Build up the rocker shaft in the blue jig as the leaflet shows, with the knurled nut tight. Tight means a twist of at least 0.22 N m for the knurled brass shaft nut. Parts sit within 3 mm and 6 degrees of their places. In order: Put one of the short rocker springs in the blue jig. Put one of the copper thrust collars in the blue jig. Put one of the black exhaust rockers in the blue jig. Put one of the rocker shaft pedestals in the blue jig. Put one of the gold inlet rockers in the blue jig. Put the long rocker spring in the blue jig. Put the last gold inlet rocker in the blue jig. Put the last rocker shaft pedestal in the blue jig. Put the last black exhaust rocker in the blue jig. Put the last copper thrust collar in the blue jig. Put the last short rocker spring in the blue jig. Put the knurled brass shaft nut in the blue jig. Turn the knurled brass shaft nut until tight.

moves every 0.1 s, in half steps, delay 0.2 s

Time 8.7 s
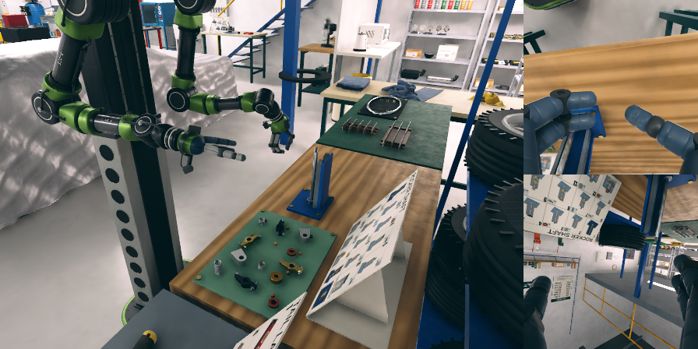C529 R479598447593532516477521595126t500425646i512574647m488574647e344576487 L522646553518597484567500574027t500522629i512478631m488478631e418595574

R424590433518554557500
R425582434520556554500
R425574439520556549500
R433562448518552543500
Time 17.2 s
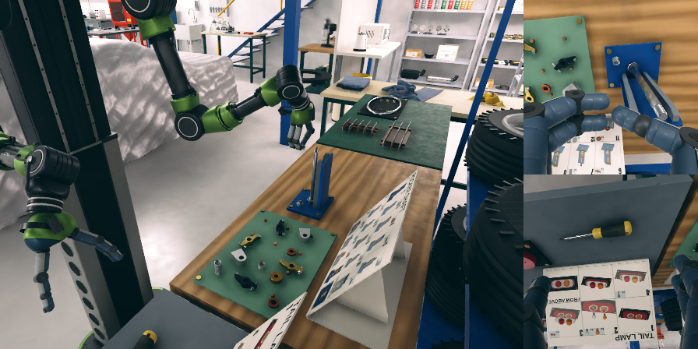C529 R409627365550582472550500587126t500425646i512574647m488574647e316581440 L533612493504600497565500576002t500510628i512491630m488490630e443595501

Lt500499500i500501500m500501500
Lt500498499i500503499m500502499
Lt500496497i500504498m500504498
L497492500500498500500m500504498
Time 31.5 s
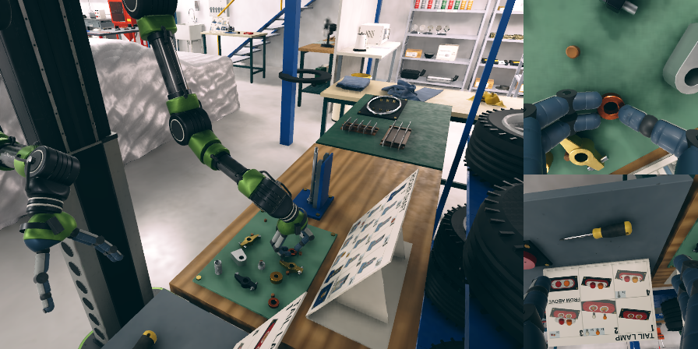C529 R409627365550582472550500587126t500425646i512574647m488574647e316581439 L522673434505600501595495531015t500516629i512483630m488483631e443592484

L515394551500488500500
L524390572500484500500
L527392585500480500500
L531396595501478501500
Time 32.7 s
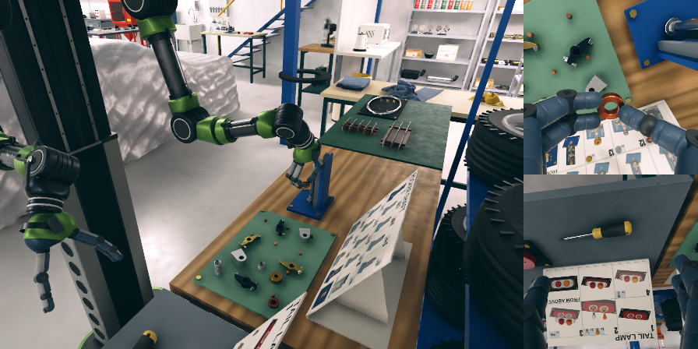C529 R409627365550582472550500587126t500425646i512574647m488574647e316581440 L534630467504600502582496557015t500516629i512483631m488484631e443594495

L538428616501478499500
L538448616500482500500
L536466610500484500500
L528486592
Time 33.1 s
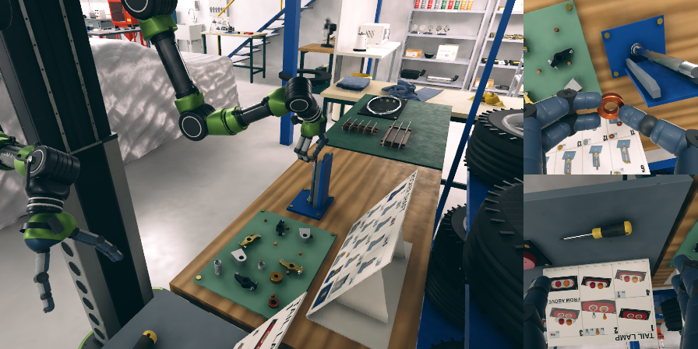C529 R410627365550582472550500587126t500425646i512574647m488574647e316581440 L540617484503600503574496567015t500516629i512483631m488484631e449593497

L521494572
L511498543
hold
L499498508
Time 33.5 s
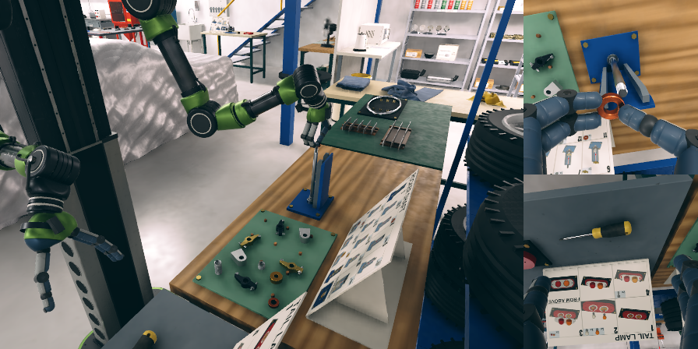C529 R410627365550582472550500587126t500425646i512574647m488574647e316581440 L545613499503600502569496572015t500516629i512483631m488484631e453591501

hold
hold
hold
L496510498497500497500
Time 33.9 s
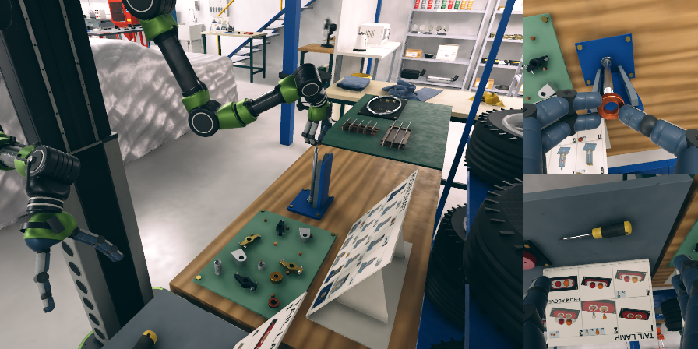C529 R410627365550582472550500587126t500425646i512574647m488574647e316581439 L546613502503600503569496572015t500516629i512483631m488484631e454591502

L495522497496500496500
L493532498495500494500
L494534500
L496534501495500494500
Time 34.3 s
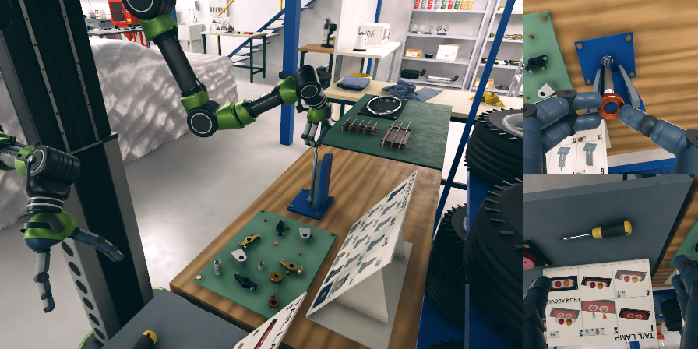C529 R410627365550582472550500587126t500425646i512574647m488574647e316581439 L546615502504600502569496572015t500516629i512483631m488484631e452592502

L497532500492500491500
L497530500491500490500
L496530501489500488500
L496534501488500487500
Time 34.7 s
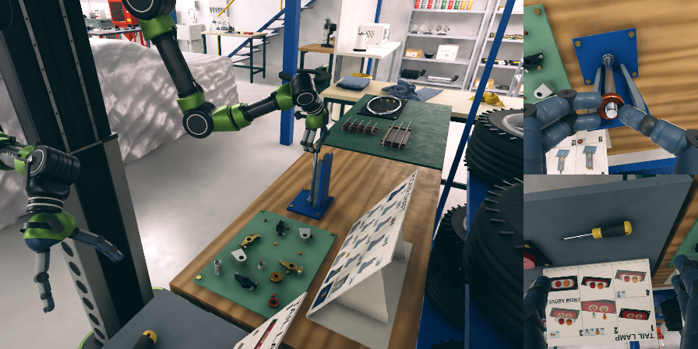C529 R410627365550582472550500587126t500425646i512574647m488574647e316581439 L546620502508600498569496572015t500516629i512483631m488484631e449593503

L496538501485500484500
L496550501483500481500
L496564501479500476500
L496586501479500479500
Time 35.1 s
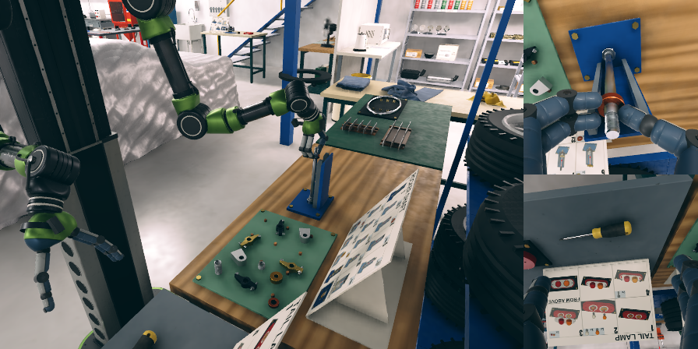C529 R410627365550582472550500587126t500425646i512574647m488574647e316581439 L546626502515599492569496573015t500516629i512483630m488484630e443595504

L496606501483500483500
L496622501
L497628500
L497622500
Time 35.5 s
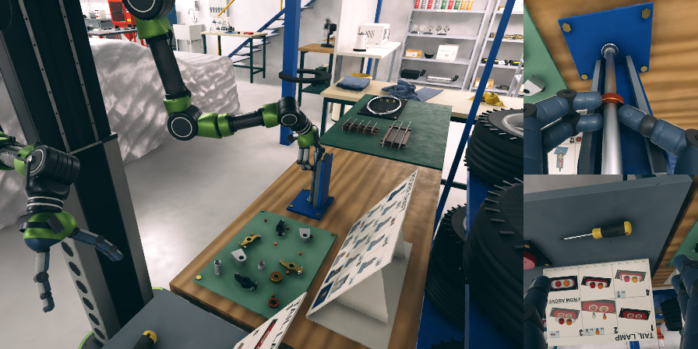C529 R409627365550582472550500587126t500425646i512574647m488574647e316581439 L546640502525595482568496573013t500515629i512483631m488487629e435597506

L499608499t500495497i500505499m500501500
L499586499
L499564499t500496498i500504499
L496540498t500499500i500501499
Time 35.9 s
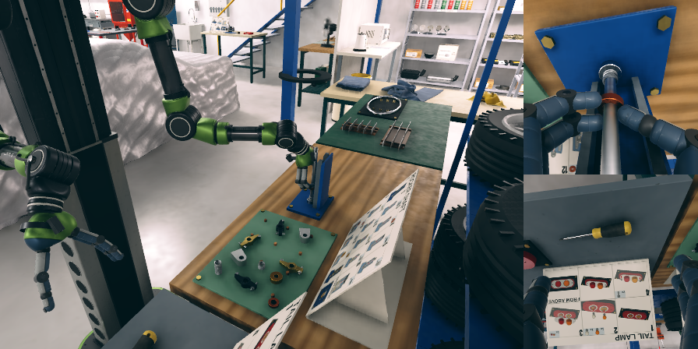C529 R410627365550582472550500587126t500425646i512574647m488574647e316581440 L546659502526594480568496573013t500515629i512483631m488488629e433597506

Lt500501500i500499499m500499500
Lt500503500i500498499m500497500
L499502499t500504500i500496500m500495500
Lt500505500i500495500m500495500
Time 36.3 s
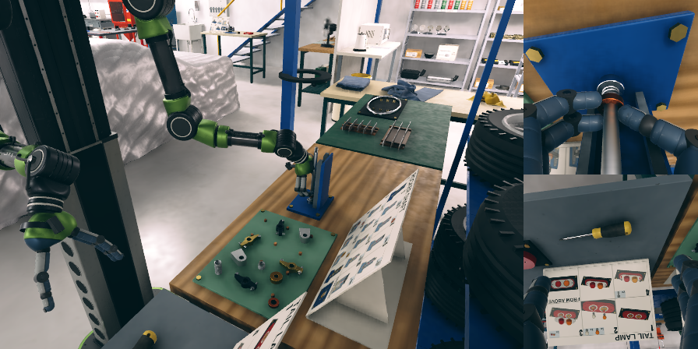C529 R409627365550582472550500587126t500425646i512574647m488574647e316581439 L545665502527594480568496573013t500516629i512483631m488487629e434597506

Li500497500m500496500
Lt500503500m500497500
Lm500497501
Lt500501501
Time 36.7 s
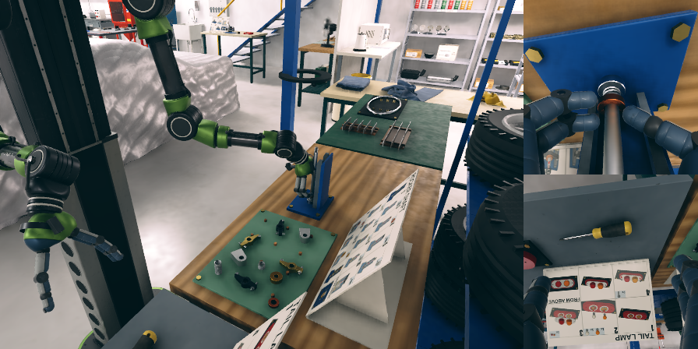C529 R409627365550582472550500587126t500425646i512574647m488574647e316581439 L545666502526594481568496573023t500521629i512479631m488482629e434597506

hold
Lm500499501
Lm500499501
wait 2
L485476513
L470456526
L439444549
L417444560
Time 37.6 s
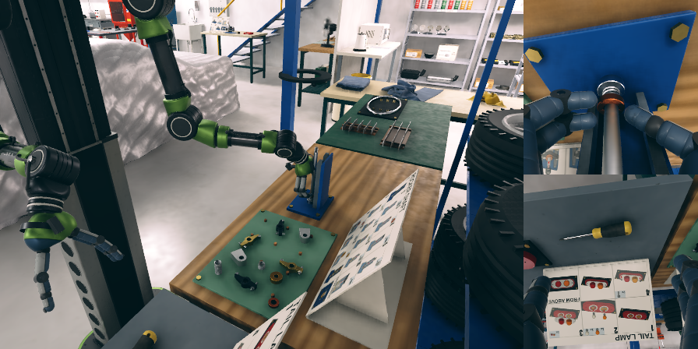C529 R410627365550582472550500587126t500425646i512574647m488574647e316581439 L545665502526594481568496573026t500522630i512479631m488479631e434597506

L402450544
L405454517
L421462489
L443472475
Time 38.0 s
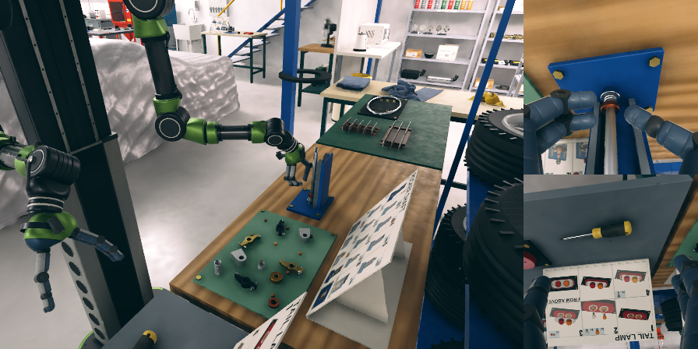C529 R410627365550582472550500587126t500425646i512574647m488574647e316581439 L535657510527594480568496573026t500522630i512479631m488479631e422598508

L467484478
L482492486
hold
hold
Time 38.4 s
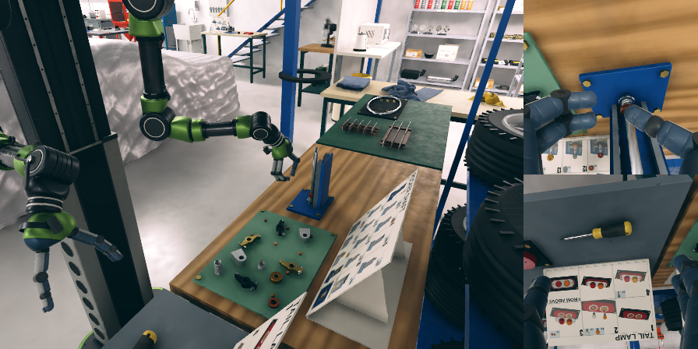C529 R409627365550582472550500587126t500425646i512574647m488574647e316581439 L524651507527594481568496573026t500522630i512479631m488479631e411598508

hold
Lt500501500
Lt500507506i500494506m500493506
Lt500523515i500478515m500477515
Lt500541517i500459517m500459517
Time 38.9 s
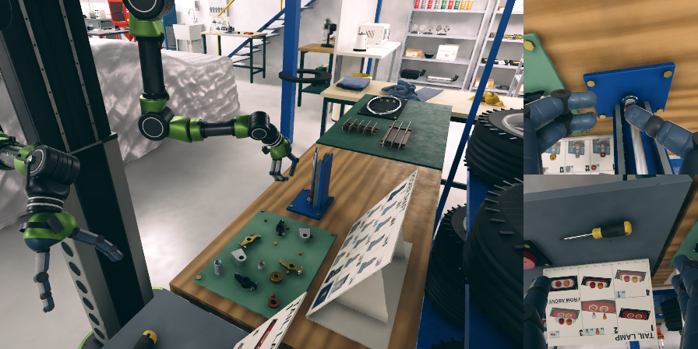C529 R409627365550582472550500587126t500425646i512574647m488574647e316581439 L523651507526594481568496573026t500522630i512479631m488479631e410598508

Lt500543511i500455510m500454510
hold
Lt500515498i500484498m500483498
Lt500507498
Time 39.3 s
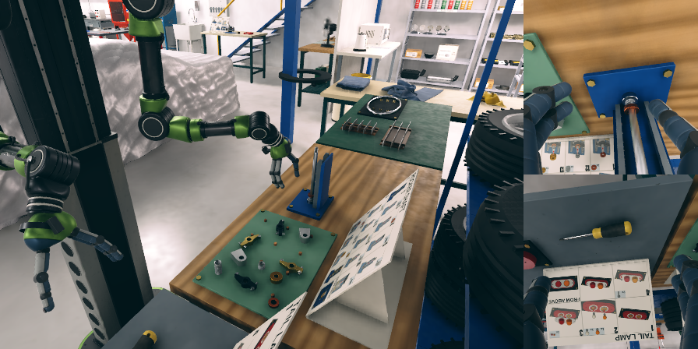C529 R409627365550582472550500587126t500425646i512574647m488574647e316581439 L523651507526594481568496573098t500558648i512442649m488443649e410598508

hold
L500500497500498500500t500497500i500503500m500504500
L497502481501494501500t500488500i500511500m500512500
L491506460503488503500i500511500
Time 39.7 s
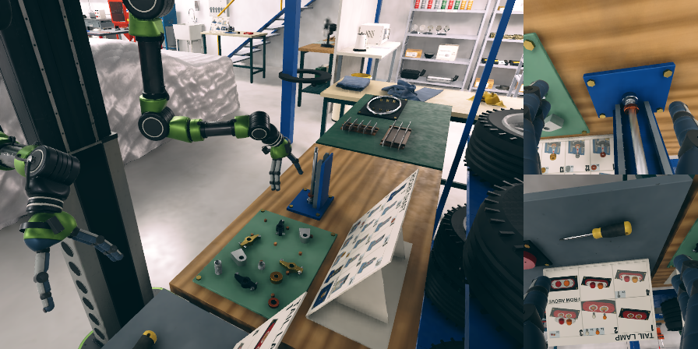C529 R409627365550582472550500587126t500425646i512574647m488574647e316581439 L523651507526594481568496573126t500574646i512427647m488426647e410598508

L484510434504480507500t500490499i500510499m500510499
L481512412506472510500t500490499i500510499m500510499
L478514397506462513500t500489500i500511500m500511500
L479516385506454516500t500489500i500511500m500511500
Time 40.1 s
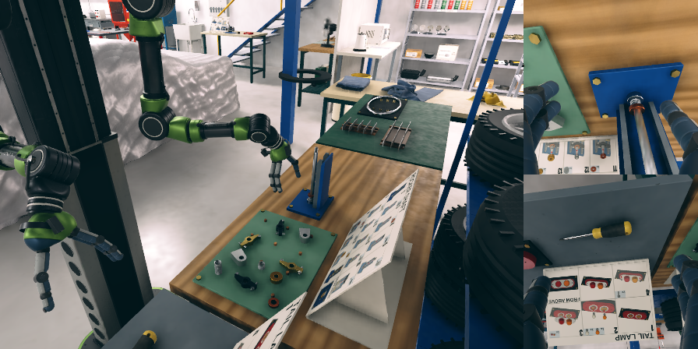C529 R409627365550582472550500587126t500425646i512574647m488574647e316581439 L522652502526595483564496577107t500562646i512438647m488439647e411598509

L478518381506450519500t500496500i500503500m500503500
L478518381504448520500t500498500i500502500m500503500
L479520388503452519500t500498500i500501500m500502500
L479522398502458517500t500494500i500505500m500505500
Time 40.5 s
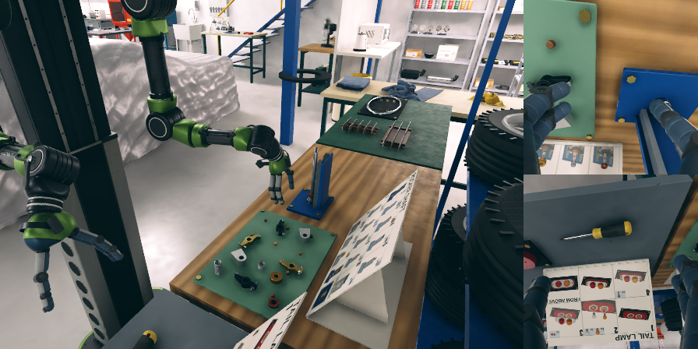C529 R409627365550582472550500587126t500425646i512574647m488574647e316581439 L519655485521597492546498589084t500551646i512450647m488450647e419598507

L481524415500468516500t500499500i500501500m500501500
L484526431501476513500t500495500i500504500m500504500
L487526452499484508500t500501500i500501500m500499500
L491526468m500499500
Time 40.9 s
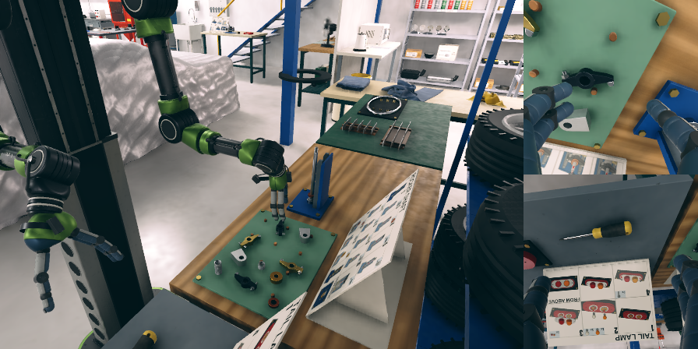C529 R410627365550582472550500587126t500425646i512574647m488574647e316581439 L516658469514599498523499597078t500547646i512452647m488453647e432597499

L494520484m500499500
hold
hold
hold
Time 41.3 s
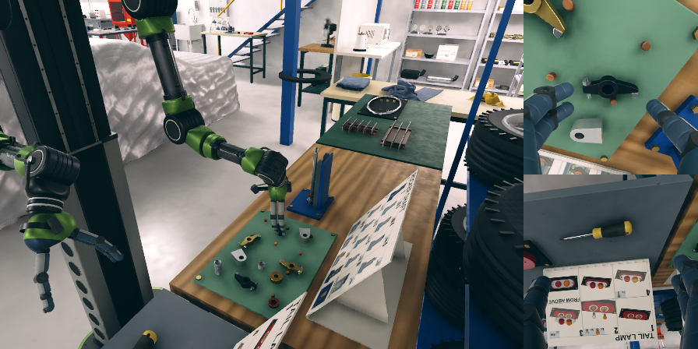C529 R409627365550582472550500587126t500425646i512574647m488574647e316581439 L514663462511599499516499599078t500548646i512453647m488452647e436596495

hold
L499510501
L498522504500498500500
L498530504
L498530504500496500500
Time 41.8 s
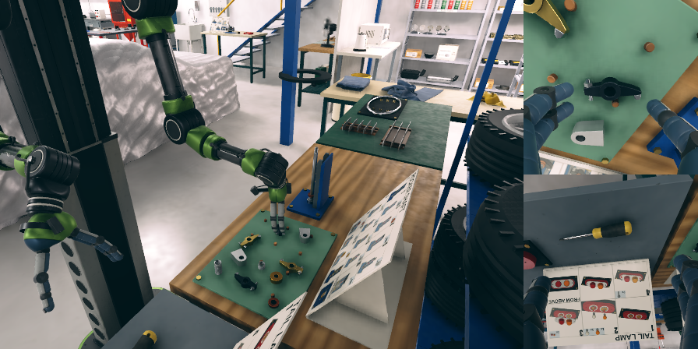C529 R409627365550582472550500587126t500425646i512574647m488574647e316581439 L514663462511599499516500599078t500548646i512453647m488452647e436596495

L497526503
L499520501t500496500i500504500m500504500
L499514501t500495500i500505500m500505500
Lm500505500
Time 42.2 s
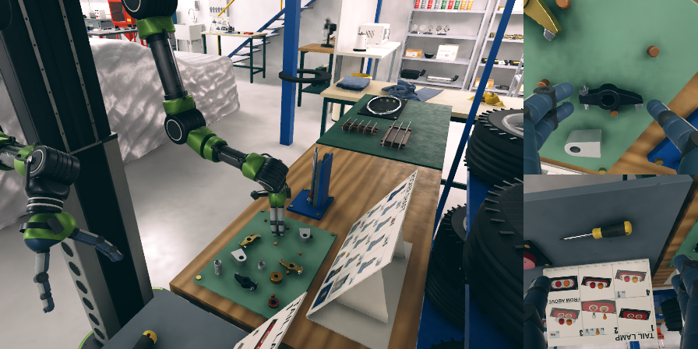C529 R409627365550582472550500587126t500425646i512574647m488574647e316581439 L514668462510599499515500599078t500548646i512453647m488452647e437595495

Lt500499500i500505500m500505500
Lt500501500i500505500m500505500
Li500500499m500501500
L499500501t500495500i500501500m500501500
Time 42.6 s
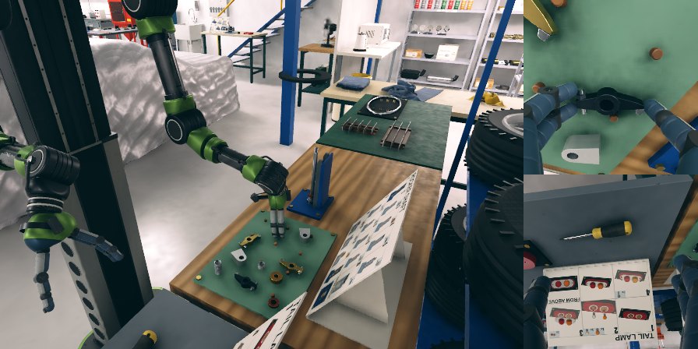C529 R409627365550582472550500587126t500425646i512574647m488574647e316581439 L514670462510599499514500599070t500545646i512457647m488457647e437595494

Lt500491500i500503500m500503500
L499494501t500488499i500507500m500505500
L499470501t500490499m500506500
L501438507500502500500i500509499m500508499
L510402523500508500500
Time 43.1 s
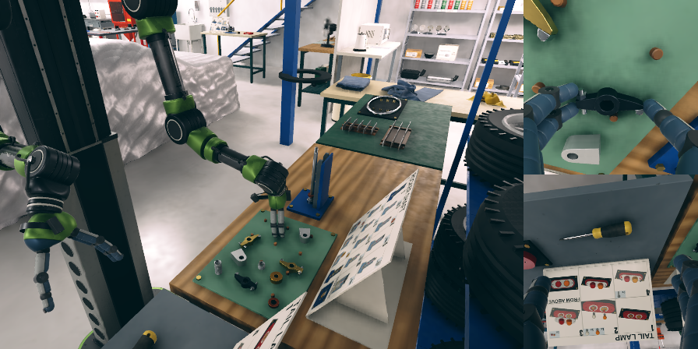C529 R409627365550582472550500587126t500425646i512574647m488574647e316581439 L514670462510599499514500599068t500543646i512458647m488458647e437595494

L518376545500516500500
L527362567500524500500
L533358583500530500500
L535358591500534500500
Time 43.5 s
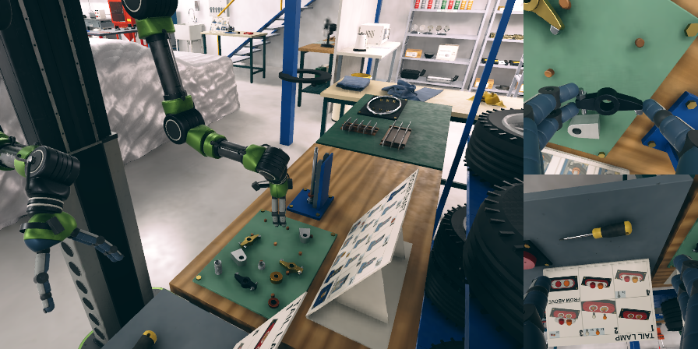C529 R410627365550582472550500587126t500425646i512574647m488574647e316581439 L516658465510599498518500598067t500543645i512458646m488458646e435596496

L538360594501536499500
L541360595501536499500
L547364595501536499500
L558374596501534499500
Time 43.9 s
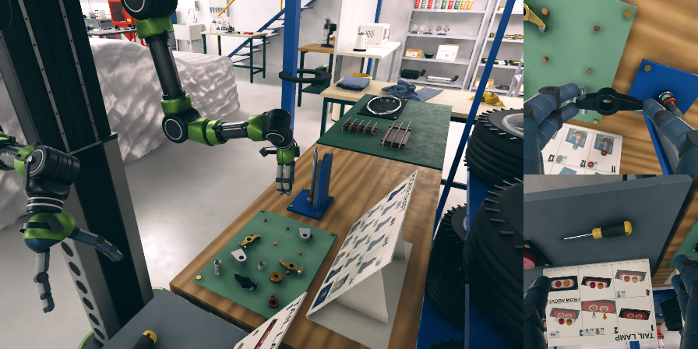C529 R409627365550582472550500587126t500425646i512574647m488574647e316581440 L521636478510599496535501594067t500543645i512458646m488458646e434597500

L572388594501532499500
L584418583501526499500
L589448568501520499500
L581474549501514499500
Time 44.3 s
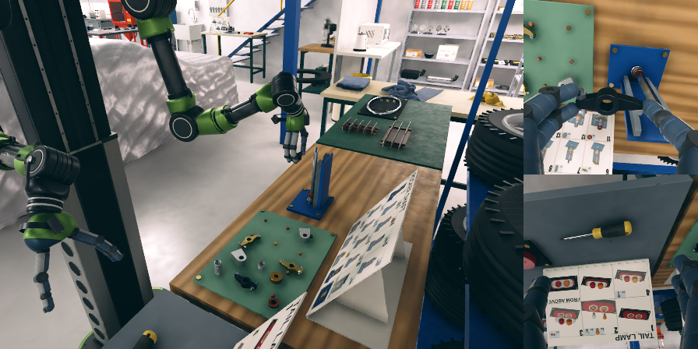C529 R409627365550582472550500587126t500425646i512574647m488574647e316581440 L530616492509599494552501586067t500543645i512458646m488458646e440595502

L565490534
L540496518
hold
hold
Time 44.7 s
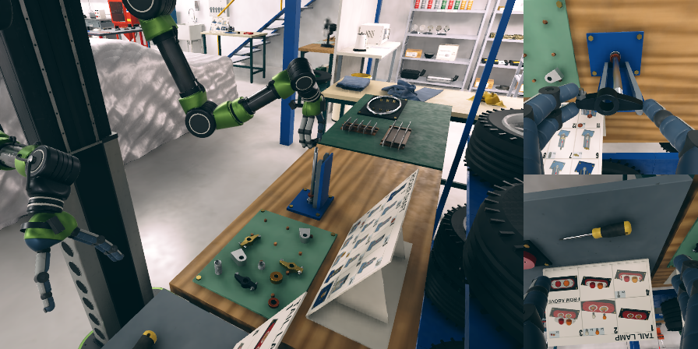C529 R410627365550582472550500587126t500425646i512574647m488574647e316581440 L543610502508599493560500580067t500543645i512458646m488458646e452592503

hold
hold
hold
L499510501500498500500
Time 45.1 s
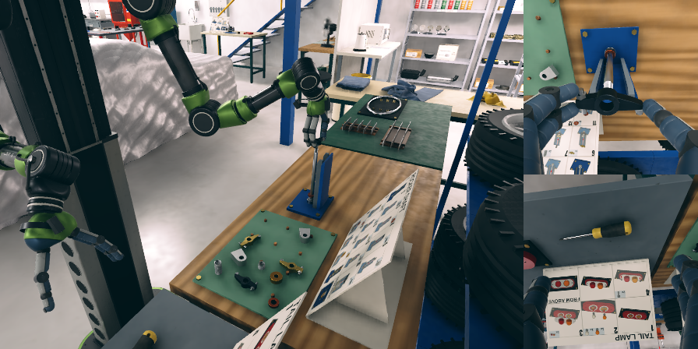C529 R409627365550582472550500587126t500425646i512574647m488574647e316581440 L546609503509599494560500580067t500543645i512458646m488458646e454591503

L497522503500496500500
L496532501
L496534501
L497534500499498499500
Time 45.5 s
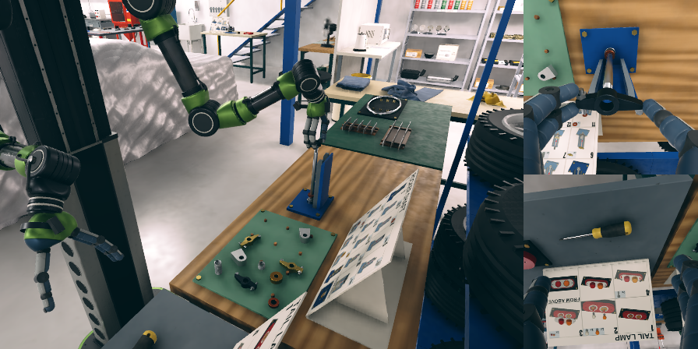C529 R410627365550582472550500587126t500425646i512574647m488574647e316581439 L546612503509599494559500581067t500543645i512458646m488458646e453591503

L497536500496500496500
L496538501493500493500
L494542502492500491500
L494554502490500485500
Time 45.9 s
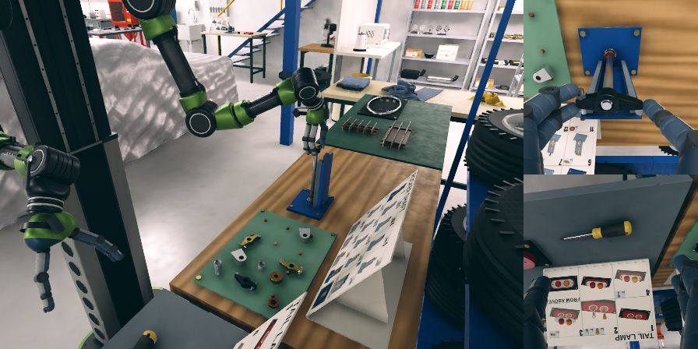C529 R410627365550582472550500587126t500425646i512574647m488574647e316581439 L546618503510599493558500581067t500543645i512458646m488458646e451592503

L494570502487500482500
L496592501486500478500
L496610501486500478500
L496622501488500484500
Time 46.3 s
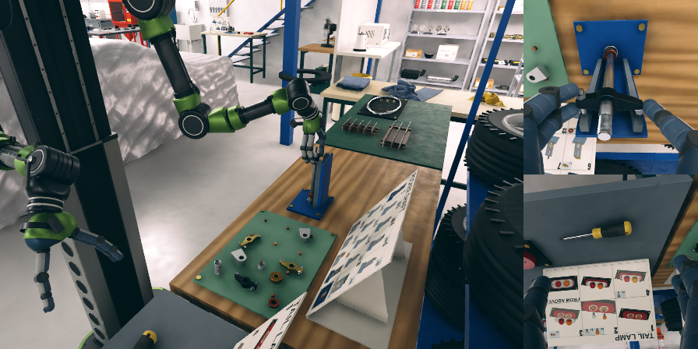C529 R410627365550582472550500587126t500425646i512574647m488574647e316581439 L546627503517598487558501581067t500543645i512458646m488458646e445594505

L496624501
L499616501
L497604500
L499582501
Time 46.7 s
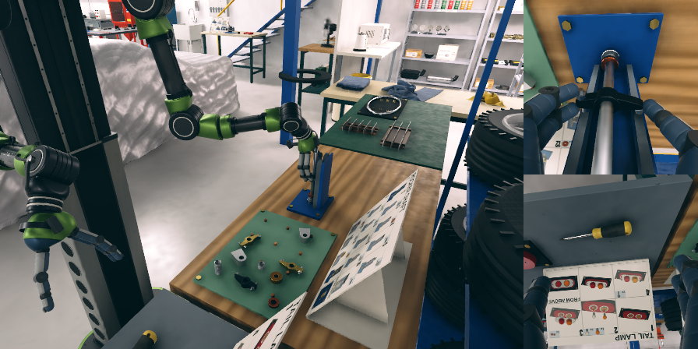C529 R409627365550582472550500587126t500425646i512574647m488574647e316581439 L546645503524595482558501581067t500543645i512459646m488458646e436596506

L497562500t500493500i500506500m500505500
L497536500t500498500i500502500m500502500
L499518499t500501500i500499500m500499500
Lt500502500i500498500m500498500
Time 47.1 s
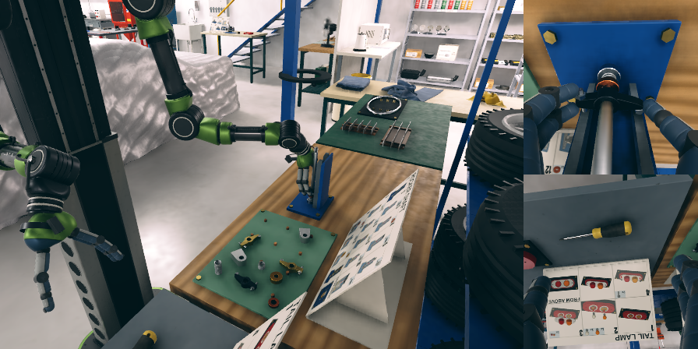C529 R409627365550582472550500587126t500425646i512574647m488574647e316581439 L546659503525595481558501581068t500543645i512458646m488458647e436596506

L500500500t500503500i500496500m500496500
Lt500503500
hold
Lt500501500
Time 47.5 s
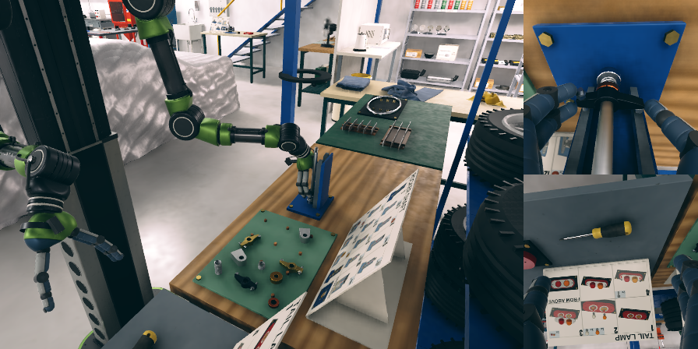C529 R409627365550582472550500587126t500425646i512574647m488574647e316581439 L546660503525595482559500581073t500546645i512456646m488456647e436596506

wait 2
L481476512
L460456522500496500500t500496500i500505500m500504500
L424448517500480500500t500488500i500513500m500512500
L394458498501460501500t500488500
L385474452499436499500t500488500i500512500m500512500
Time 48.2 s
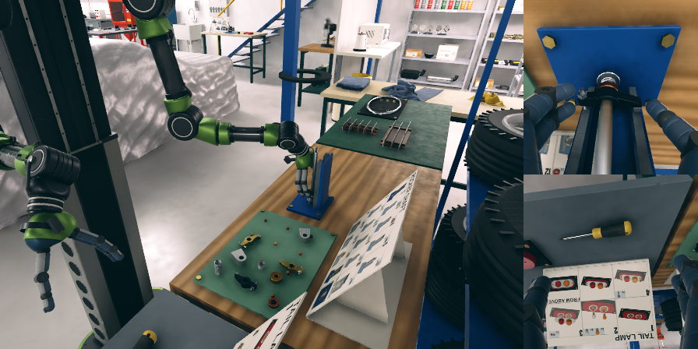C529 R410627365550582472550500587126t500425646i512574647m488574647e316581439 L544658504525595482558500581075t500547645i512455646m488454647e434597506

L393490413496418493500t500492500
L409500391490410482500t500496499i500503500m500503499
L423506389483408472500t500497500i500502500m500503500
L431508395474412464500t500499500i500500501m500501500
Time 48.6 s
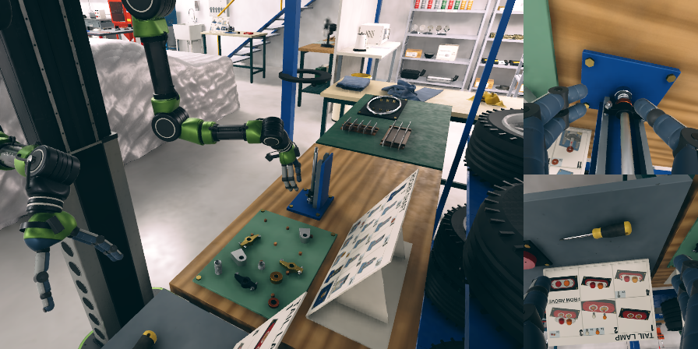C529 R409627365550582471550500587126t500425646i512574647m488574647e316581439 L528652500530595488533501594048t500533645i512468646m488467647e421598507

L437508401466414461500t500496500i500503500m500503500
L439508404457416466500t500497500m500503500
L439508407448418474500t500498500i500502500m500502500
L439508404441418488500t500495499i500504499m500504499
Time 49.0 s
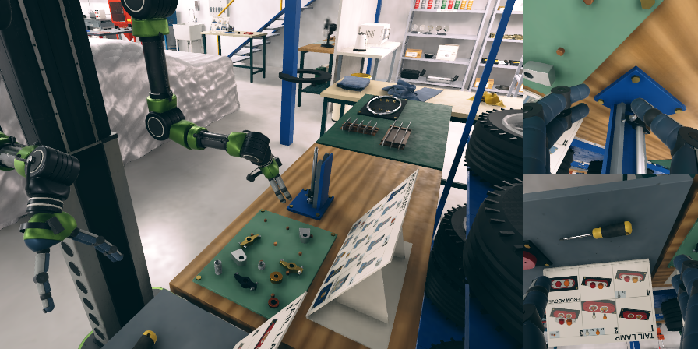C529 R409627365550582472550500587126t500425646i512574647m488574647e316581439 L517653482550587497486511598044t500530645i512470647m488470646e417598509

L441508403438420502500t500499500i500501500m500501500
L443506399438422515500t500496499i500503499m500503499
L443506396439422525500t500502501i500500501m500500501
L441506394438424533500
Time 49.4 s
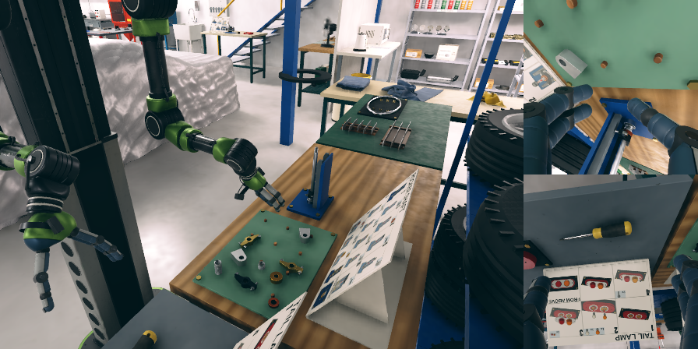C529 R409627365550582472550500587126t500425646i512574647m488574647e316581439 L508654468560580498449540576036t500526645i512473646m488473646e417598509

L439504391441424539500t500502501m500500501
L437506390450424547500
L439506386463424554500
L439510383481426563500
